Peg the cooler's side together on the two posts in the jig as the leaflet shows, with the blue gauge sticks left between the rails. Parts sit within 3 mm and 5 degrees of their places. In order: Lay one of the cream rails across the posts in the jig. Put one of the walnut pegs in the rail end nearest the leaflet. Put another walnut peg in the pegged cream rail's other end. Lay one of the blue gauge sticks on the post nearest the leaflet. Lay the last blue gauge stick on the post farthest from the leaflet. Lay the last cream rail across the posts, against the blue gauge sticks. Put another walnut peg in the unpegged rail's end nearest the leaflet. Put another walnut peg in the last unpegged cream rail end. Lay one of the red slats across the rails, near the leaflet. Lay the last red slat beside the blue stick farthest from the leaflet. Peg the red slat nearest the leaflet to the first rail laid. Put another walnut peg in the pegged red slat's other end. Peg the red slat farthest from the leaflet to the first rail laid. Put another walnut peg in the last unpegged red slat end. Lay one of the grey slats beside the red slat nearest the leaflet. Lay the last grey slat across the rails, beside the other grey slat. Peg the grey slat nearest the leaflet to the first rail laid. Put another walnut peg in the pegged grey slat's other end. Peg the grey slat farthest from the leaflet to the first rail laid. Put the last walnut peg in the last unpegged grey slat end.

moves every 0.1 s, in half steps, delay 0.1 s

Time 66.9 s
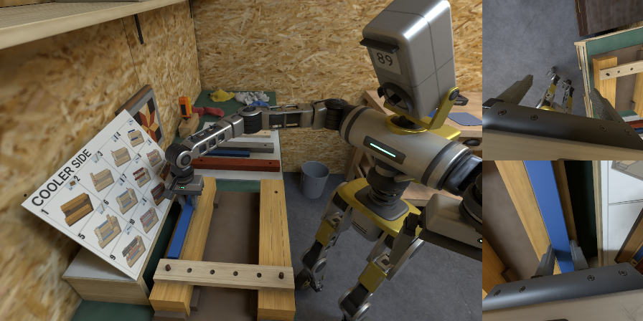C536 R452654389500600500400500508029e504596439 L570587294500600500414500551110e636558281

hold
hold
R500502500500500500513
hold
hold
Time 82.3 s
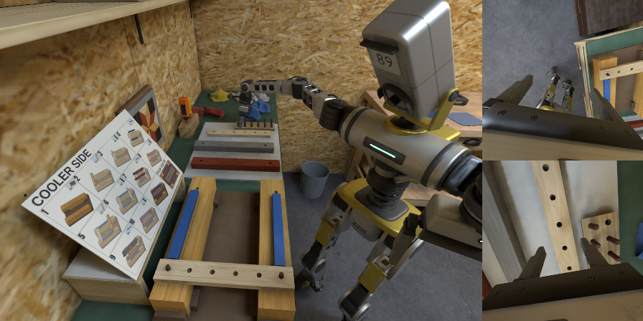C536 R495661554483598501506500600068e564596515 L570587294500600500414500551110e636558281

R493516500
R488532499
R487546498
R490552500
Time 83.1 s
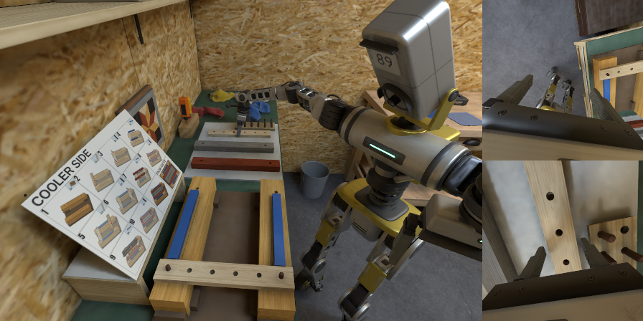C536 R492675554483598501506500600068e558600514 L570587294500600500414500551110e636558281

R500514500
hold
R500500500
hold
R500500500500500500473
hold
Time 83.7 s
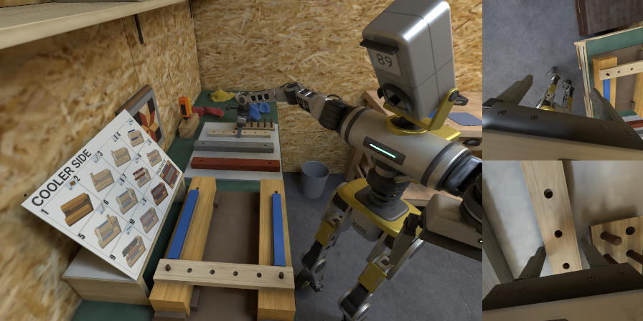C536 R492677554483598501506500600068e557601513 L570587294500600500414500551110e636558281

hold
hold
R500498500
R500480500
R501458496
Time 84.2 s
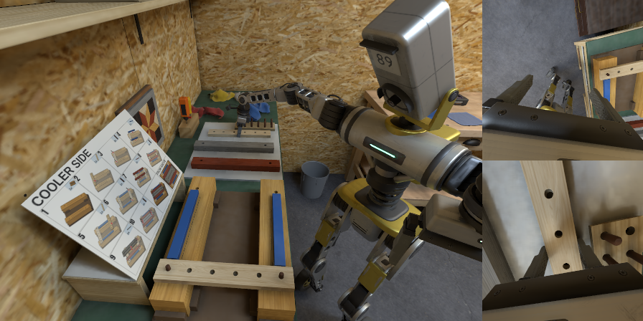C536 R492677554483598501506500600055e557601513 L570587294500600500414500551110e636558281

R501438476500502500500
R501428451500504500500
R502440427500506500500
R501460407500506500500
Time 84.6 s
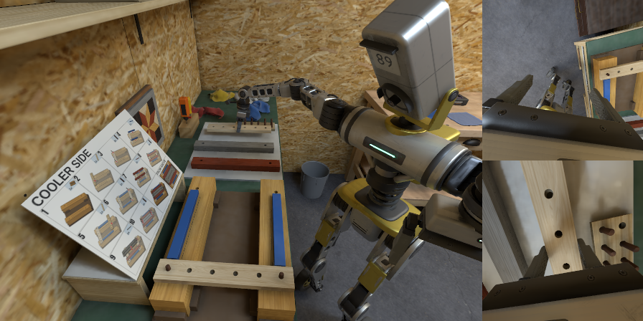C536 R492665549483598502507500600055e564596515 L570587294501600500414501551110e636558281

R501470397497506500500e536486504
R501474394497506500500e528494503
R501474397498508499500
R500474396500508500500
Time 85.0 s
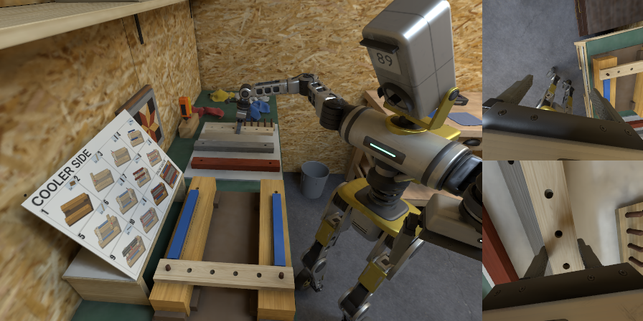C536 R492658531483598502512500599055e573592516 L570587294501600500414501551110e636558281

R502476395498506499500
R502476395497506500500
R502478395498508499500e481502499
R501478394500508500500
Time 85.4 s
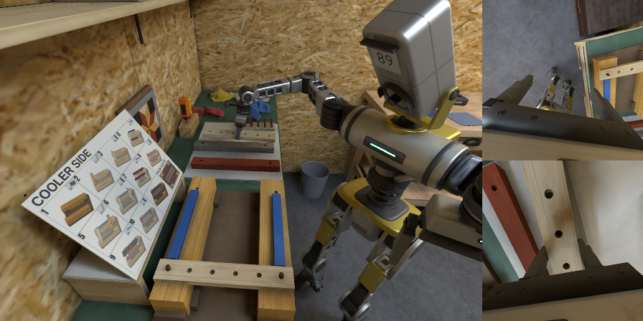C536 R493652505483598503518500598055e573590516 L570587294501600500414501551110e636558281

R500478396500506500500
R501480397498506499500
R501480394498508499500
R501482394499508502500
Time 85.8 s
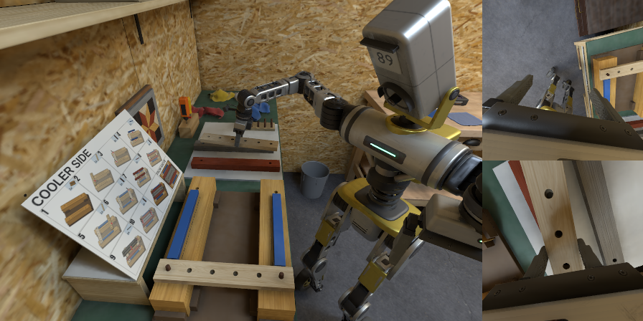C536 R493648486483598505523499597055e565590515 L570587294500600500414501551110e636558281

R501484394499508502500
R502486395498506499500
R502490395498506499500
R500494401500506500500
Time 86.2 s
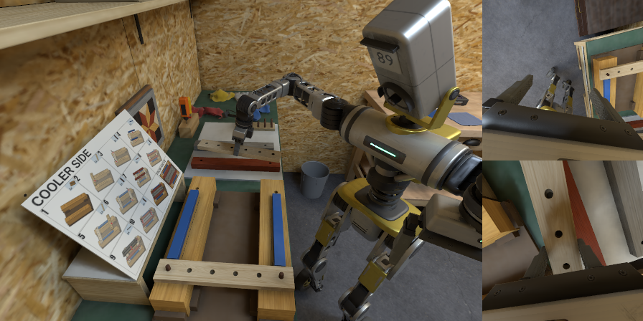C536 R493644460483598505529500596055e550590511 L570587294500600500414501551110e636558281

R500496418500506500500
R500498443
R501500471
hold
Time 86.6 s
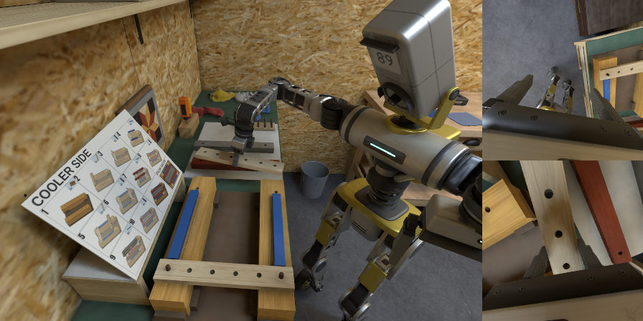C536 R493643442484598506533500594055e535592503 L570587294500600500414501551110e636558281

hold
R500500500500502500500
hold
R500498500500500500500
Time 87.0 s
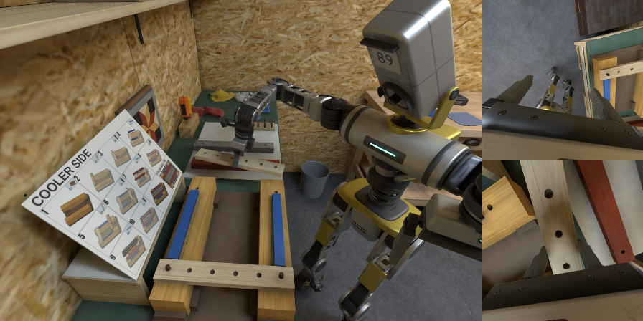C536 R493644441483598506533500594055e534592502 L570587294500600500414500551110e636558281

R500498497500498500500
R499500482500494500500
R498502462500490500500
R494502436500482500500
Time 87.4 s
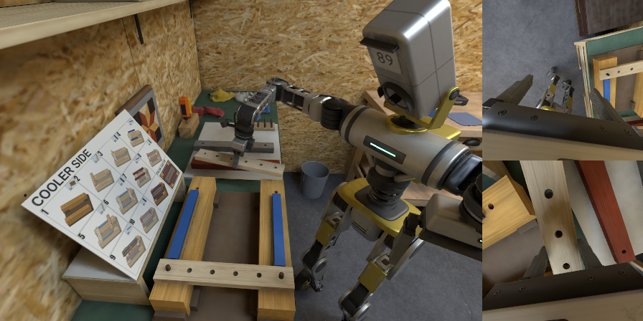C536 R493644439483598505532500595055e533592501 L570587294500600500414500551110e636558281

R493504415500476500500e441502445 Le500500500
R494506406500474500500
R494508414499476502500
R497520443499482502500
